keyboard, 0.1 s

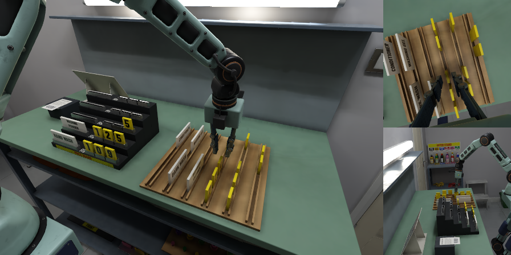R 101 393 494, 8 99 15, 92 -1 -39, 30. Base. Camera 505, 0 53 85, 100 -1 0

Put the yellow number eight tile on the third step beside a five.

> f4
